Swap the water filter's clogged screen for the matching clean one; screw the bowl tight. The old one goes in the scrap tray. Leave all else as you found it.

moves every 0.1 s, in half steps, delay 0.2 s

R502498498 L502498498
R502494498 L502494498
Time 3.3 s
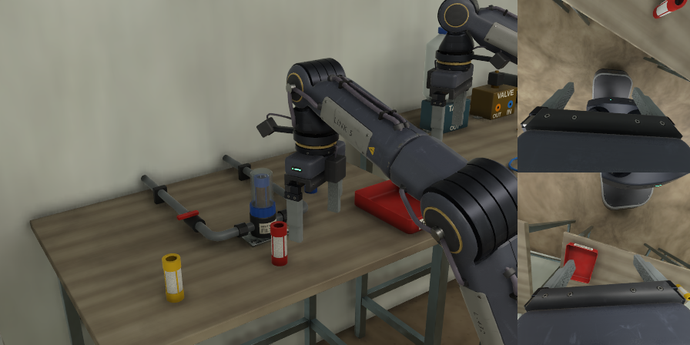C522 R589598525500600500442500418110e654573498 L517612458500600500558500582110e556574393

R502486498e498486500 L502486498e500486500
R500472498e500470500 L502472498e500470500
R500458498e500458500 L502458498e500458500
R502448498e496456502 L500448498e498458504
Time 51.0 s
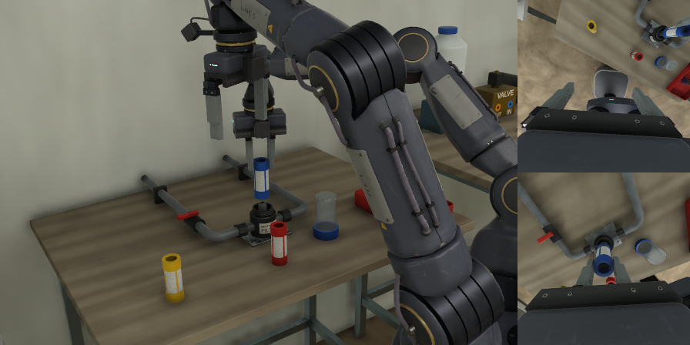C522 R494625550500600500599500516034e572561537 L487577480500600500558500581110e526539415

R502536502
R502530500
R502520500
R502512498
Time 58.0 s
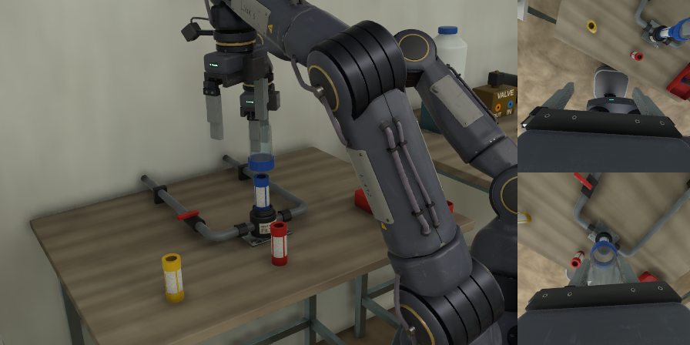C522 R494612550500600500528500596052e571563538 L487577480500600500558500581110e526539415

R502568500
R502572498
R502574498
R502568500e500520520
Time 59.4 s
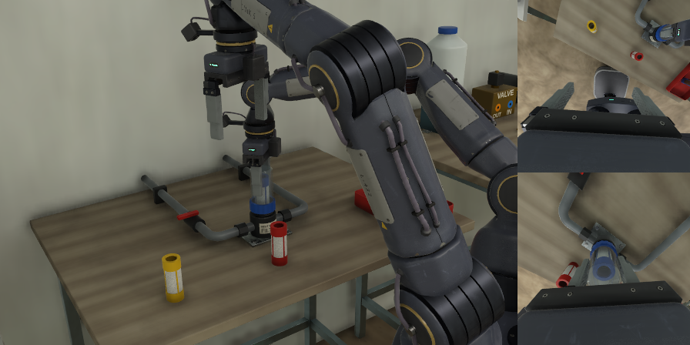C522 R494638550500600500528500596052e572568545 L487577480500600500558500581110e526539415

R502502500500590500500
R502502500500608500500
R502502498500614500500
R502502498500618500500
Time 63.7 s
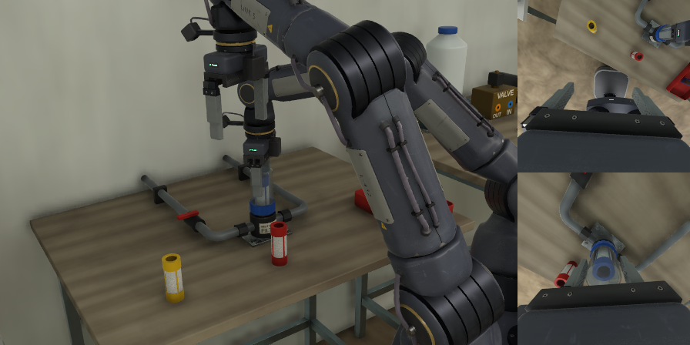C522 R494638550500600500518500598061e558558509 L487577480500600500558500581110e526539415

R502498500500382500500
R502498498500384500500
R502498498500384500500
R502498498500382500500
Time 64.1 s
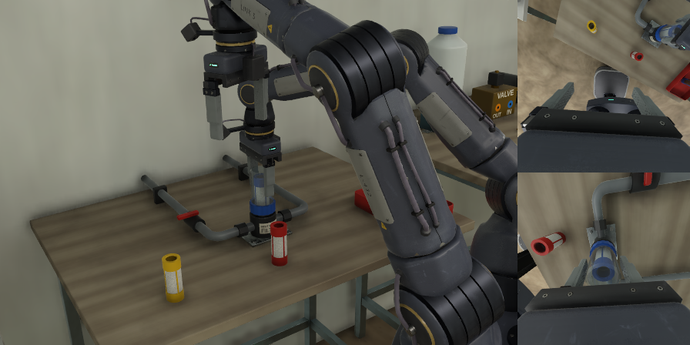C522 R494638550500600500442500582061e561558514 L487577480500600500558500581110e526539415

R502498500500384500500
R504500500500384500500
R502500500500384500500
R502498498500382500500
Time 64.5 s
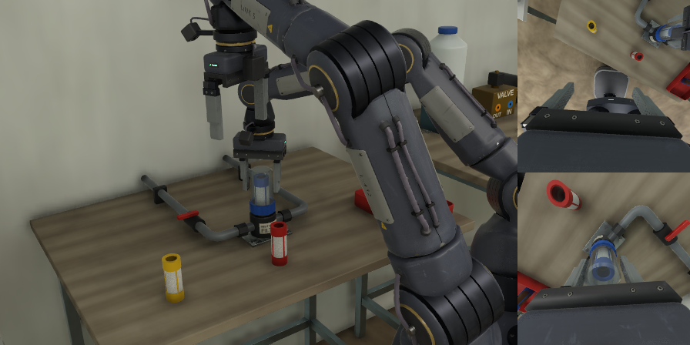C522 R494638550500600500401500512061e564557520 L487577480500600500558500581110e526539415

R502498498500384500500
R502498498500382500500
R502500500500382500500
R502500500500382500500
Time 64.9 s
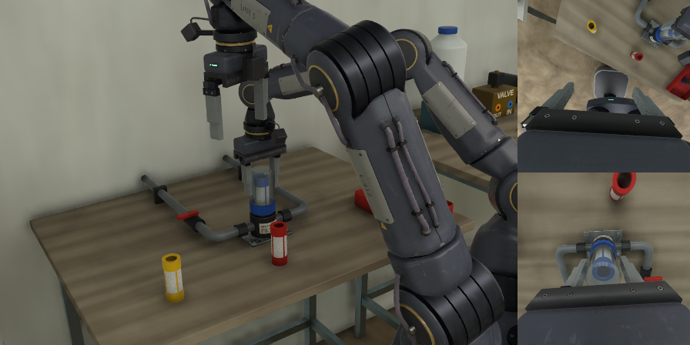C522 R494638550500600500424500435061e566558525 L487577480500600500558500581110e526539415

R502498500500382500500
R502498498500382500500
R502498500500382500500
R502500498500384500500
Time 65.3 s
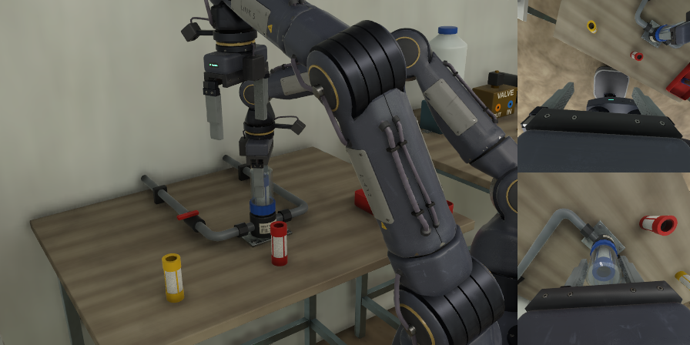C522 R494638550500600500487500401061e568559530 L487577480500600500558500581110e526539415

R502500498500382500500
R502500498502382500500
R502498500500382500500
R502498498500382500500
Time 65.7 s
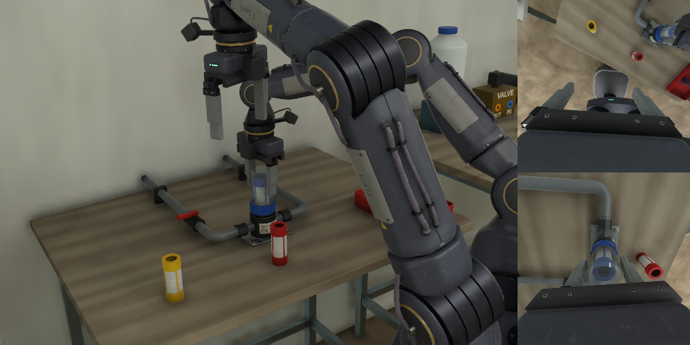C522 R494638550500600500572500431061e569562535 L487577480500600500558500581110e526539415

R502498500500382500500
R502498498500384500500
R502498500500382500500
R502498500500384500500
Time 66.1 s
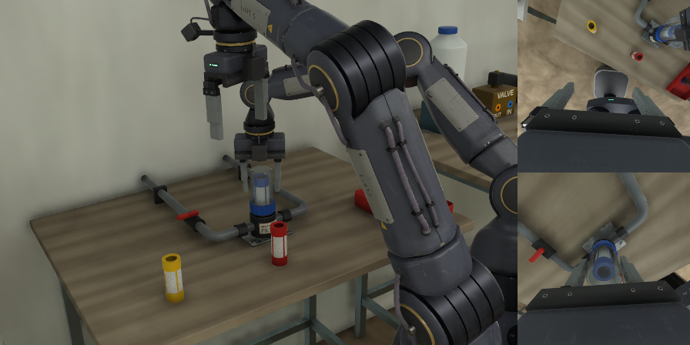C522 R494638550500600500600500507061e570564539 L487577480500600500558500581110e526539415

R502498500500384502500
R502500498500398500500
R502500498500420500460
R500502498500454500460
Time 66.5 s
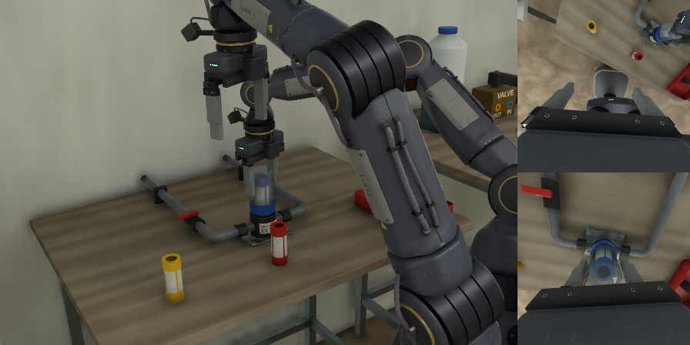C522 R494638550500600500562500579061e571566543 L487577480500600500558500581110e526539415

R502502500500484500460
R502500498500498500500
R502498498500504500500
R502498500500530500460
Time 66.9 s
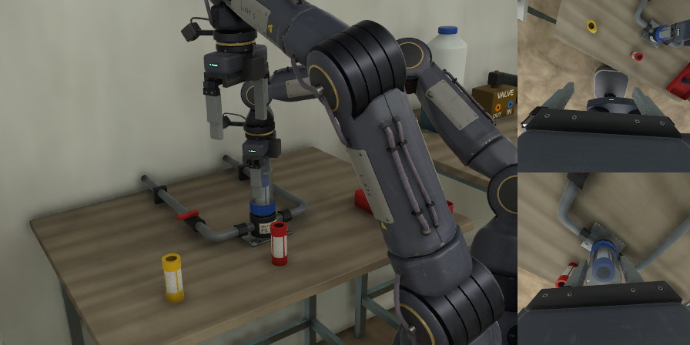C522 R494639550500600500528500596061e572568544 L487577480500600500558500581110e526539415

R502498500500560502490
R502498500500588500490
R502498500500608500490
R502498500500616500500e496492488
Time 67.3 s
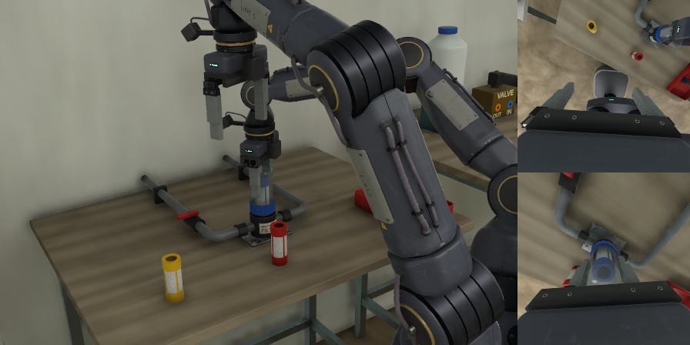C522 R494639550500600500547500588052e571567543 L487577480500600500558500581110e526539415

R502498498500616500500
R502498498500618500500
R500498498500618500500
R500498498500616500500
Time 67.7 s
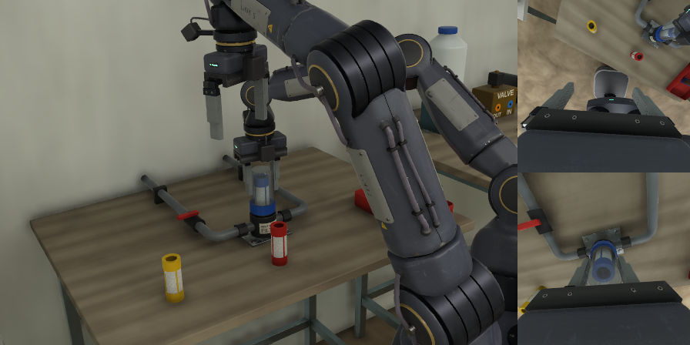C522 R494639550500600500596500529052e571565541 L487577480500600500558500581110e526539415

R500498500500616500500
R500498500500616500500
R500498500500618500500
R500498500500616500500
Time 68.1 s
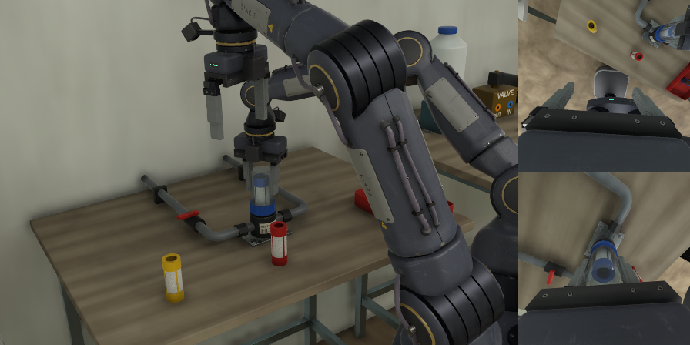C522 R494639550500600500586500448052e570562536 L488577480500600500558500581110e526539415

R500498500500616500500
R500498500500618500500
R500498500500616500500
R500498500500616500500
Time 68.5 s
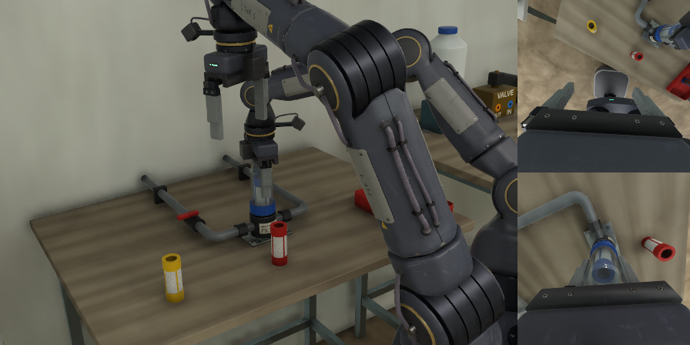C522 R494639550500600500519500402052e568560532 L487577480500600500558500581110e526539415

R500498500500618500500
R500498500500618500500
R500498500500616500500
R500498500500616500500
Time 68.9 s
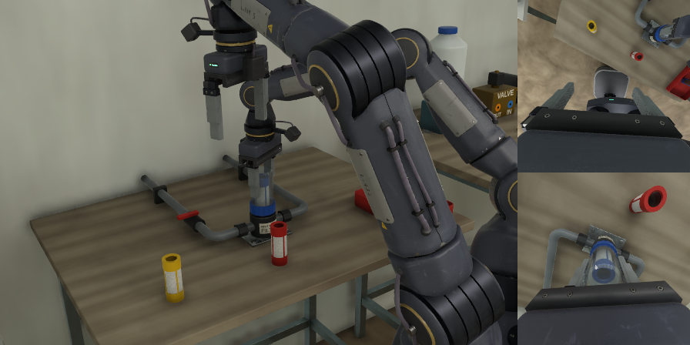C522 R494639550500600500440500420052e566558527 L487577480500600500558500581110e526539415

R500498500500618500500
R500498500500620500500
R500498502500616500500
R500498502500616500500
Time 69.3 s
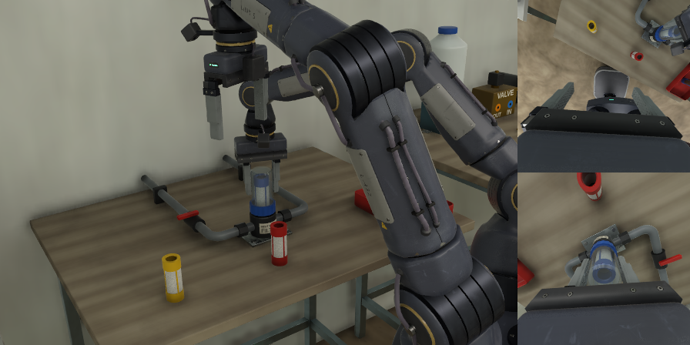C522 R494639550500600500400500492052e564558521 L487577480500600500558500581110e526539415

R500498500500616500500
R502498500500618500500
R502498500500616500500
R502498500500618500500
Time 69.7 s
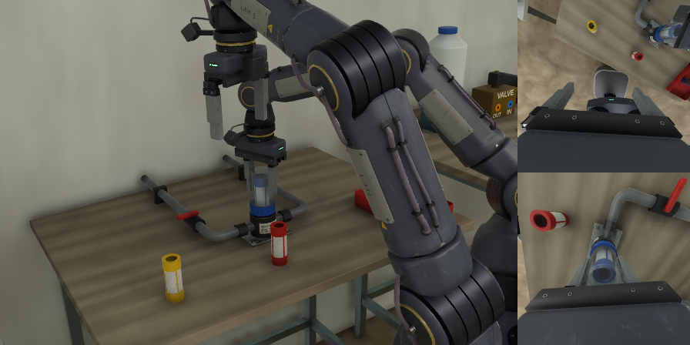C522 R494639550500600500427500568052e561558516 L487577480500600500558500581110e526539415

R502498500500614500500
R502498500500602502500
R502498500500580502500
R502498500500548500500
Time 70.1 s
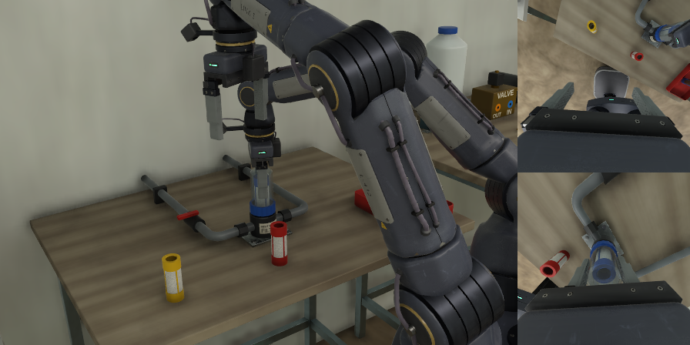C522 R494639550500600500500500600052e559558511 L487577480500600500558500581110e526539415

hold
hold
hold
R502496500500500500510
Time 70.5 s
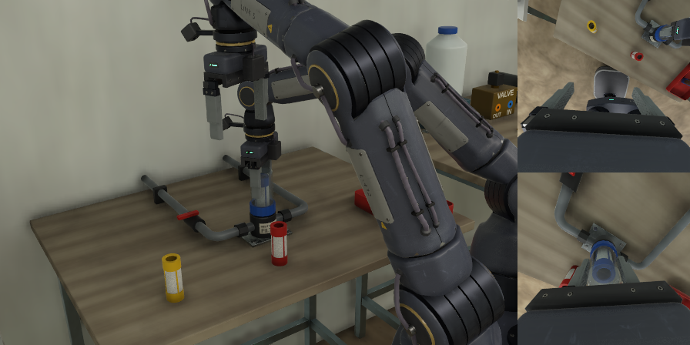C522 R494639550500600500537500593052e557559508 L487577480500600500558500581110e526539415

R502494500500500500509
hold
R502492500500494500500
R502492500500470500500
R502498498500442500500
R502502498500412500500
R502500500500392500500
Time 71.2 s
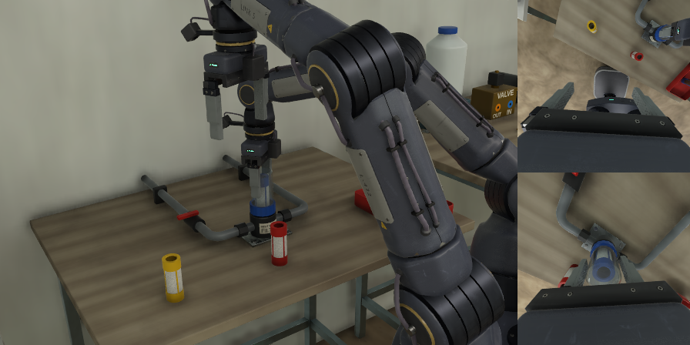C522 R494638550500600500530500595061e558559509 L487577480500600500558500581110e526539415

R502498500500384500500
R502498500500382500500
R502498498500382500500
R504500498500382500500
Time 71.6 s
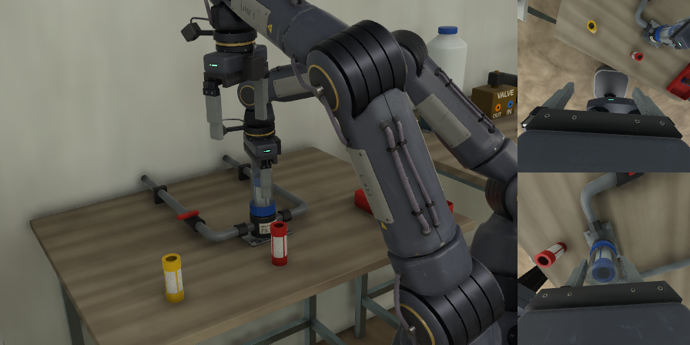C522 R494639550500600500461500592061e560558513 L487578480500600500558500581110e526539415

R504498500500384500500
R502498500500384500500
R500498500500384500500
R502500498500382500500
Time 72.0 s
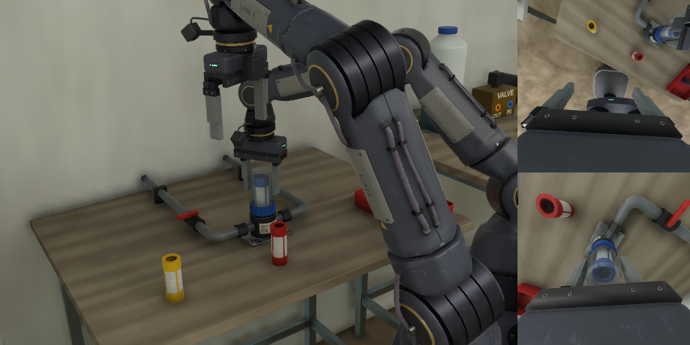C522 R494639550500600500405500532061e563557519 L487577480500600500558500581110e526539415

R502498498500382500500
R502498500500382500500
R502498500500384500500
R502500498500384500500
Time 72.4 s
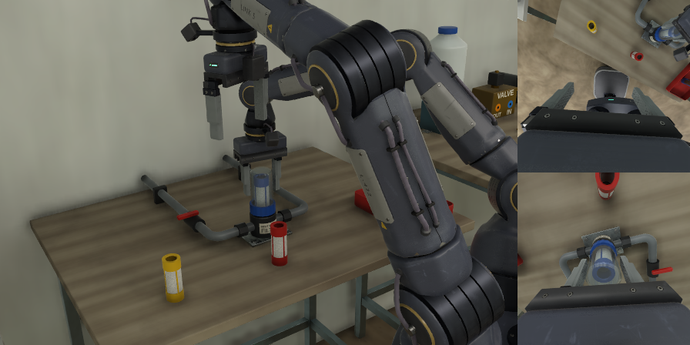C522 R494639550500600500408500461061e565558524 L487578480500600500558500581110e526539415

R502500498500380500500
R502498500500382500500
R502498500500382500500
R502498498502384500500
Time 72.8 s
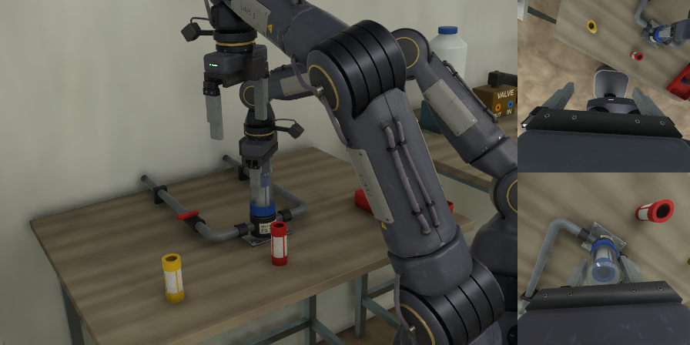C522 R494639550500600500477500403061e567559529 L487577480500600500558500581110e526539415

R502500498502382500500
R502498498500382500500
R502500500500384500500
R502500500500382500500
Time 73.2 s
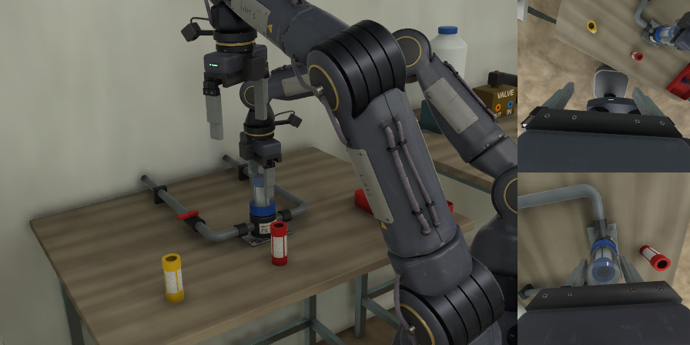C522 R494639550500600500548500412061e569561534 L487577480500600500558500581110e526539415

R502498498500382500500
R502498500500382500500
R502498500500384500500
R502498498500384500500
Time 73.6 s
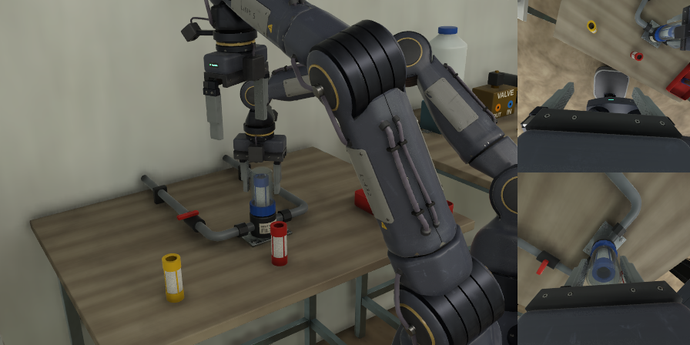C522 R494639550500600500599500488061e570563538 L487577480500600500558500581110e526539415

R502498498500384500500
R502500498500384500500
R502500500500398500500
R502498500500420502460
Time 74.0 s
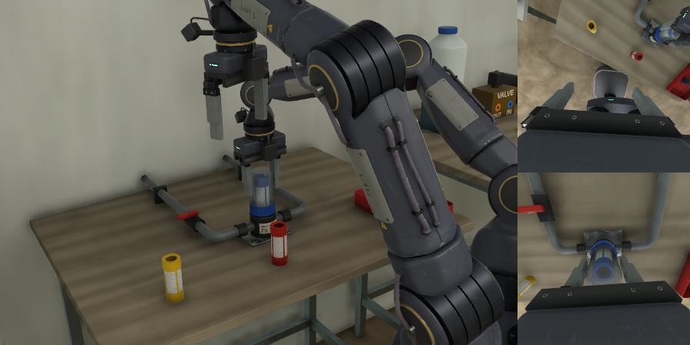C522 R494638550500600500577500564061e571566542 L487577480500600500558500581110e526539415

R502500500500454502460
R502502498500482500460
R502502500500498500460
R502502500500506500490
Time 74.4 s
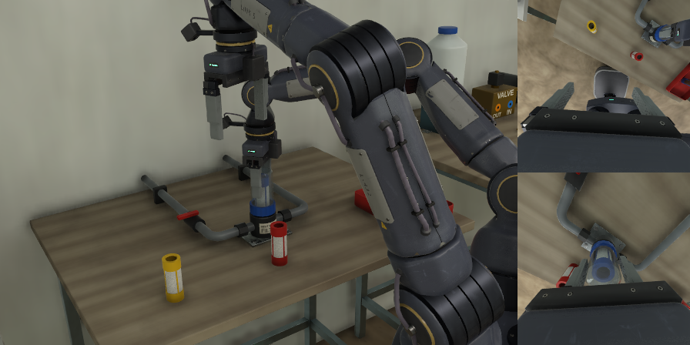C522 R494639550500600500529500596052e572568545 L487577480500600500558500581110e526539415

R502502500500530500490
R502502500500560500490
R502502500500590500500
R502502500500608500500
